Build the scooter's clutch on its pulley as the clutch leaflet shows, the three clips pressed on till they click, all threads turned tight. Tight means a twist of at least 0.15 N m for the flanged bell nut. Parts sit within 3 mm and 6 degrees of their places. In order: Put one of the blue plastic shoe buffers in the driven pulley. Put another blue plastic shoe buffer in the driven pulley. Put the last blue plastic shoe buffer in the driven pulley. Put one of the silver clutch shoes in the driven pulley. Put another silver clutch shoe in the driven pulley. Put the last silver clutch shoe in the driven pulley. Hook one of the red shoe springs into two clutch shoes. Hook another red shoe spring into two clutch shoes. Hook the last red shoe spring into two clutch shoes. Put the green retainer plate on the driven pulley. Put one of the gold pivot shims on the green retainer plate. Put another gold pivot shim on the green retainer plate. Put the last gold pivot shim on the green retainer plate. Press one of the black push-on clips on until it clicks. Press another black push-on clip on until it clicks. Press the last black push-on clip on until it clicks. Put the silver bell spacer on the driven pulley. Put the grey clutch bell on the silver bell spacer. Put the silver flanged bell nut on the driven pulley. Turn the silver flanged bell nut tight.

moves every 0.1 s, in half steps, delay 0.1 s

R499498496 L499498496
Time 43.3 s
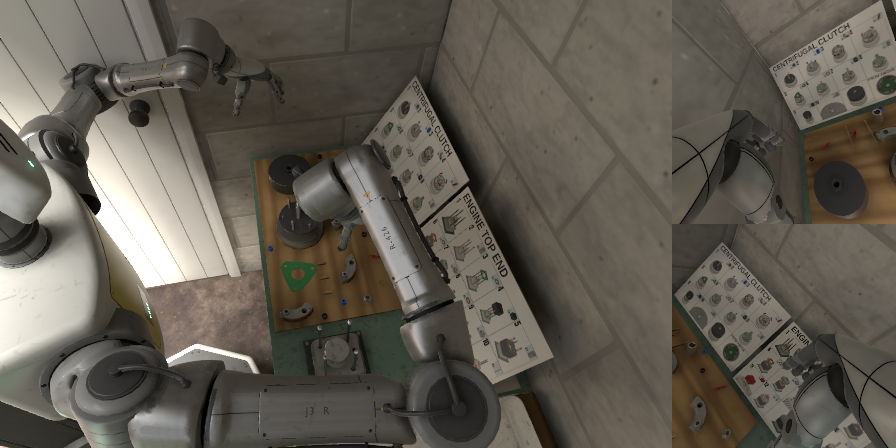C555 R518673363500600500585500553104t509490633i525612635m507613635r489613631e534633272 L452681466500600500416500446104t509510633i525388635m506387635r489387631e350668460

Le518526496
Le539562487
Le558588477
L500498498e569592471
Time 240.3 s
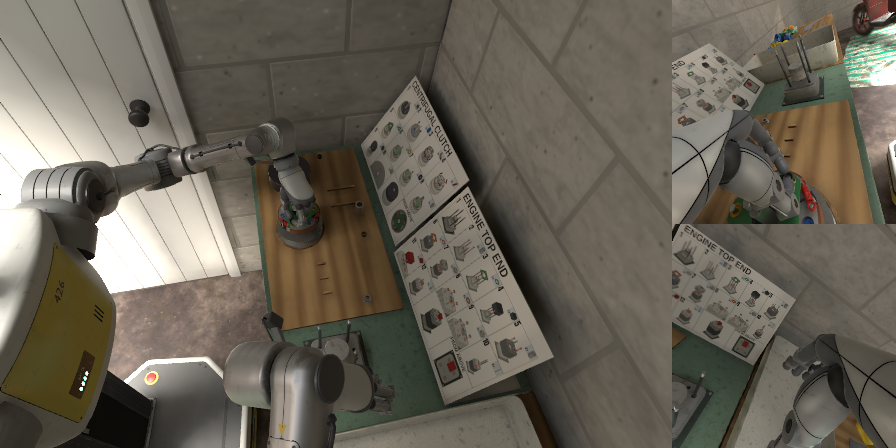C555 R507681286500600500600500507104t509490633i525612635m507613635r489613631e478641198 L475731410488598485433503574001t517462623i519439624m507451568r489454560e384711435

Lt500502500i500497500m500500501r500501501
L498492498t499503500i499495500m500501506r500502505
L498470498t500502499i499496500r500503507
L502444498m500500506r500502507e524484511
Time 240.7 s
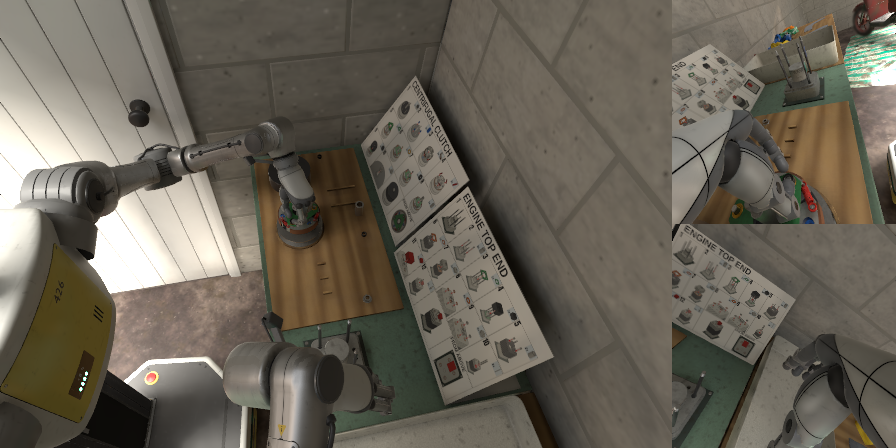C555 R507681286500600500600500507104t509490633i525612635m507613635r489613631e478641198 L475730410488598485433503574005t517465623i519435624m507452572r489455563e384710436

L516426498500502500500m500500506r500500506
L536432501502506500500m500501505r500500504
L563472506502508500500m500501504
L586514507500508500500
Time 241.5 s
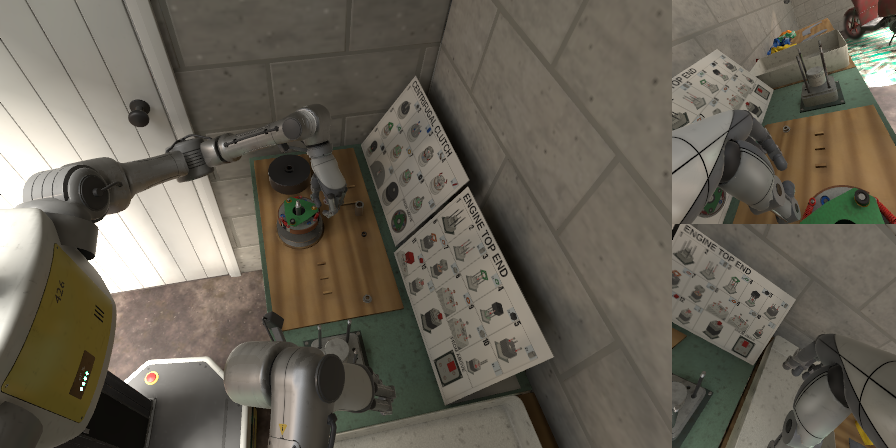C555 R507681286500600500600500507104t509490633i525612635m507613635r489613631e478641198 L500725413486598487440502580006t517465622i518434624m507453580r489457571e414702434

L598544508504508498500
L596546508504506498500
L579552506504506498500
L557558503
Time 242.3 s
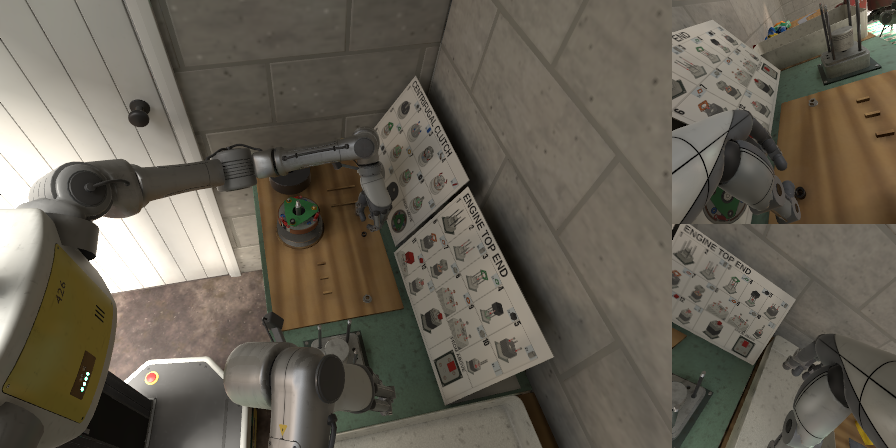C555 R507681286500600500600500507104t509490633i525612635m507613635r489613631e478641198 L525744416485598489446501584006t517465622i518434624m507453580r489457571e438698423

hold
hold
L496516499500502498500t500502500i500498500
L496532499t499503500i499496500
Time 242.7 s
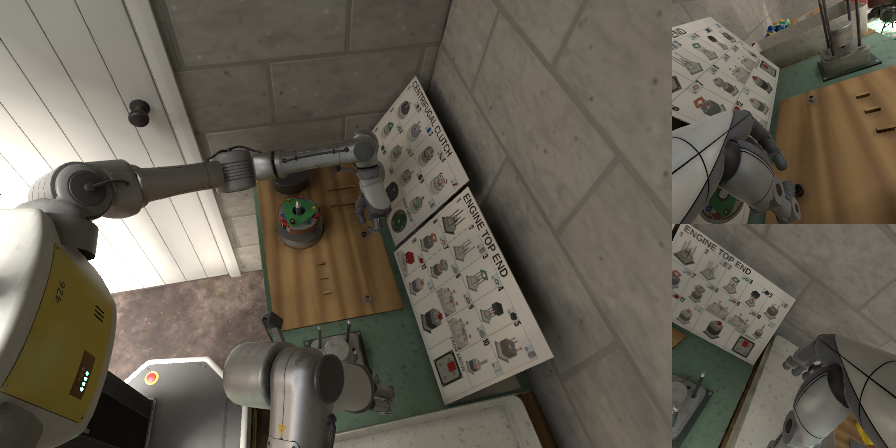C555 R507681286500600500600500507104t509490633i525612635m507613635r489613631e478641198 L525745416486598490446501584006t517466622i518433624m507453580r489457571e437698423

L496538499
L498532498
L498526498
L498518498
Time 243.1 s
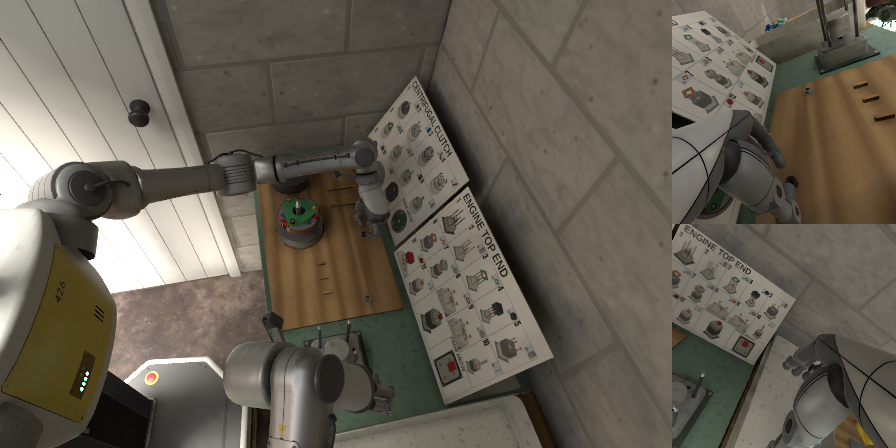C555 R507681286500600500600500507104t509490633i525612635m507613635r489613631e478641198 L525753416486598489447502585011t517468622i518430624m507453580r489457571e438700421

L496508499
hold
hold
hold
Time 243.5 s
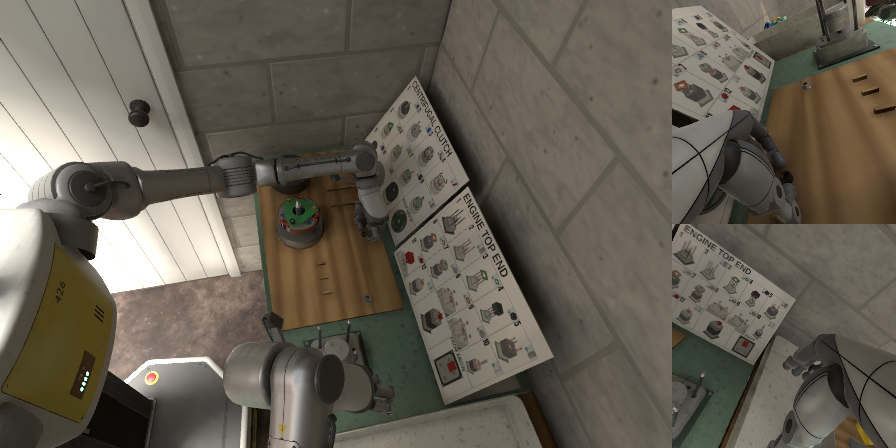C555 R507681286500600500600500507104t509490633i525612635m507613635r489613631e478641198 L525755416486599489447502585011t517468622i518430624m507453580r489457571e438700420

Lt501497500i501504500
Lt501495500i501505500
Li501505500
Lt501495500i501506500
Lt501495500i500505500
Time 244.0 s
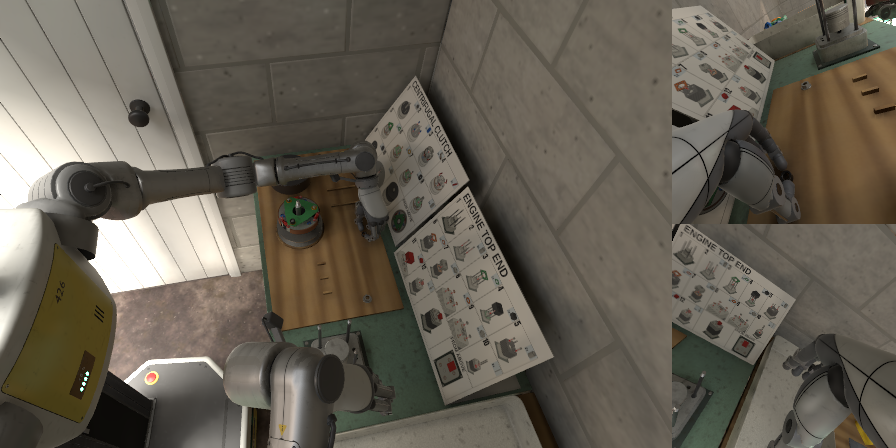C555 R507681286500600500600500507104t509490633i525612635m507613635r489613631e478641198 L525755416486599490447502585004t517464622i519434624m507453580r489457571e438700420

Li500505500
Lt500499500i500502499
Lt500496498i501505497m500500498r500500499
L498496498t500495498m500500496r500500497
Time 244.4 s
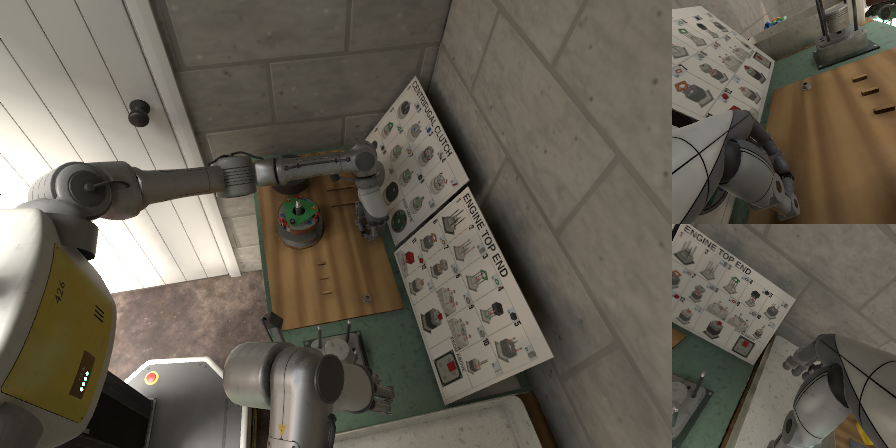C555 R507681286500600500600500507104t509490633i525612635m507613635r489613631e478641198 L525755416486599490447502585000t518462623i519437624m507453580r489457571e438700420

L498488498t501494498i501505498
L494472499500498500500t500495499m500500497r500500497
L486452500500492500500t500497499i500503499m500500497r500500497
L466440504500478500500t500497499r500499497
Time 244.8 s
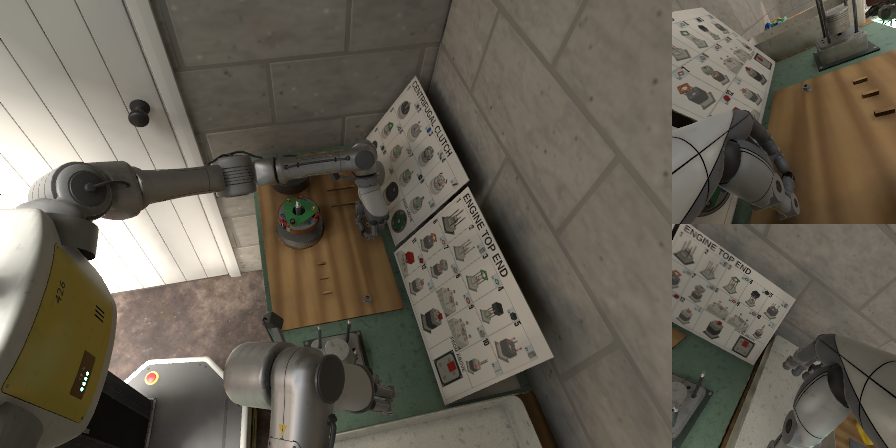C555 R507681286500600500600500507104t509490633i525612635m507613635r489613631e478641198 L524752416486599489446502584000t518461622i519438624m507453575r489457567e435700422

L443436511498458500500t500497499
L425438516496444501500t500497499e382544537
L419442516496438499500e378544528
L415442515496446499500t500496498i501504498m500499499e386534521
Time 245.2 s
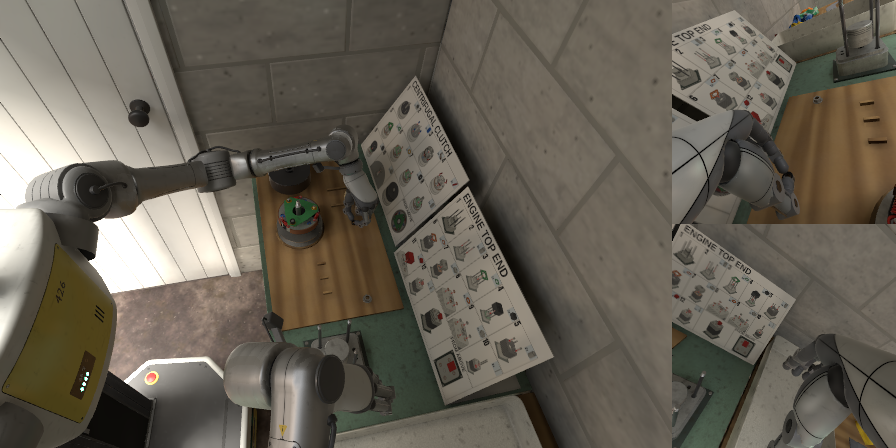C555 R507681286500600500600500507104t509490633i525612635m507613635r489613631e478641198 L513739419491598485423502564000t518461622i519438624m507453573r489456565e413708430

L411440515496462501500t500495498i501505498m500499498r500499499
L411444517498480500500t500495498r500499498
L413452517498492500500t500495499m500500498
L431474513t500495499r500499498
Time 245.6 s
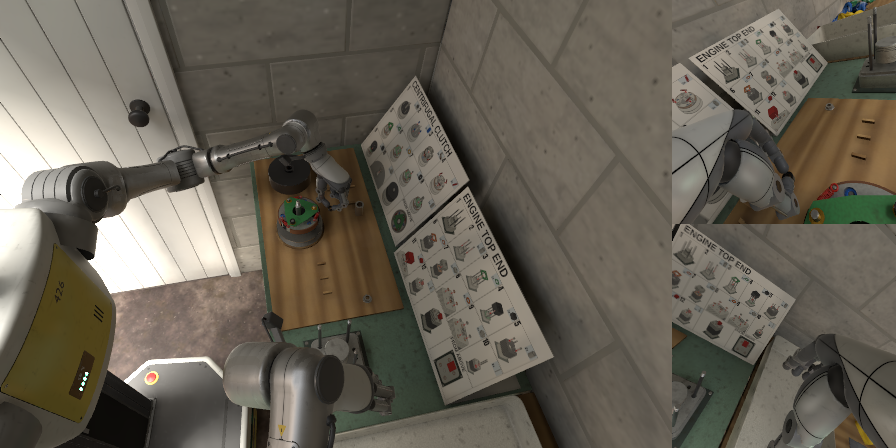C555 R507681286500600500600500507104t509490633i525612635m507613635r489613631e478641198 L496728422496598482410504544000t518461622i519438624m507452572r489455563e393709435

L458504505498500502500t500495498m500500498
L482520502
Lt500496498i501504498m499500500
Lt500497499m500500502r500501502
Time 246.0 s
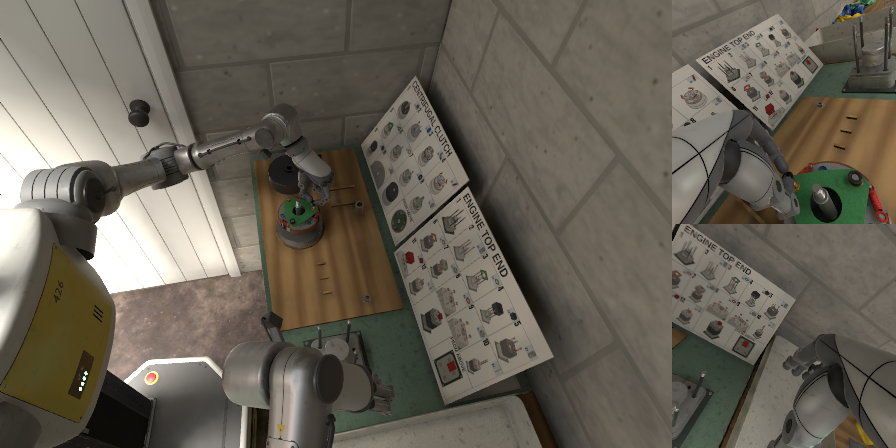C555 R507681286500600500600500507104t509490633i525612635m507613635r489613631e478641198 L488728423495598482410504544000t518461622i519438624m507452570r489454562e388710435

Lt500497499m500500503
Lt500497499r500501502
L498498496t500497499i500503499
L499500496
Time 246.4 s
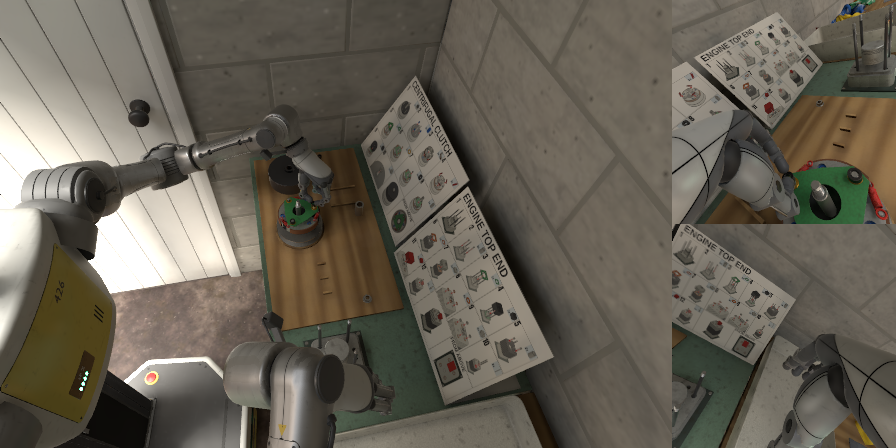C555 R507681286500600500600500507104t509490633i525612635m507613635r489613631e478641198 L488729424495598482410504544000t518461622i519438624m507452572r489455564e388710435

L501502496
L499502496
L498504498
L498504498
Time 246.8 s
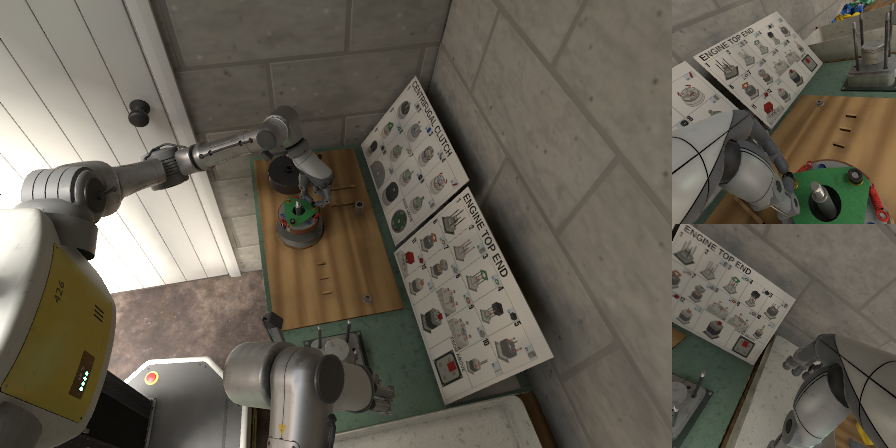C555 R507681286500600500600500507104t509490633i525612635m507613635r489613631e478641198 L489729423495598482410504544000t518461622i519438624m507452572r489455564e388710435

L498506498
L498504498
L498504498
hold
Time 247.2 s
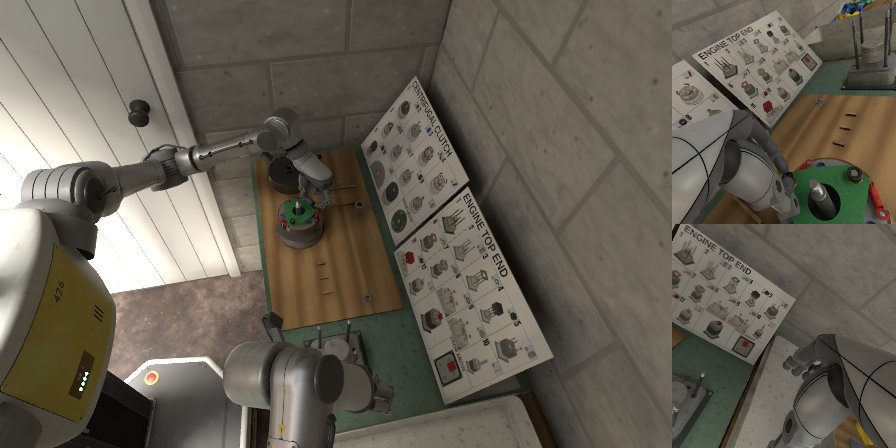C555 R507681286500600500600500507104t509490633i525612635m507613635r489613631e478641198 L489731423495598482410504544000t518461622i519438624m507452572r489455564e388711434

hold
hold
L498504498t500494498i501507497m500500501r500500501
L498510498t500490496i502511494m500501500r500499500
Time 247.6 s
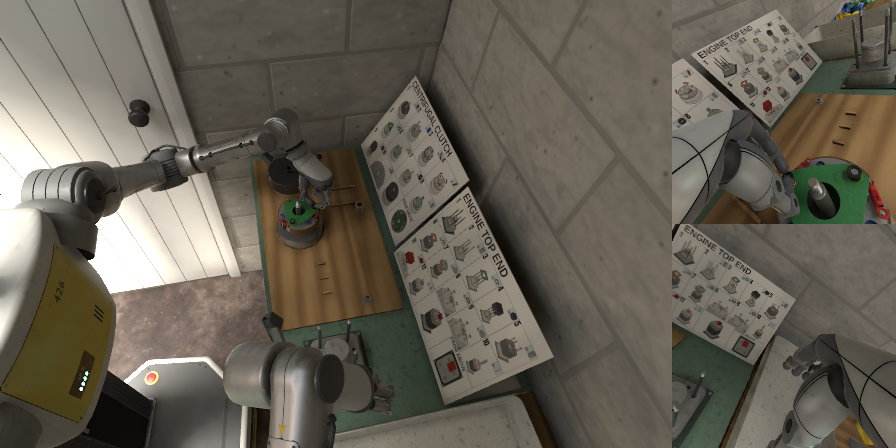C555 R507681286500600500600500507104t509490633i525612635m507613635r489613631e478641198 L489731423495598482410504544000t518461622i519438624m507452573r489455564e388711434

L498514498t501487495i503513493m500500498r500499498
L498520498t501483493i503516491m500500497
L498526498t501481492i503519490m500500497r500499497
L496530497t503478491i503521488m500499497
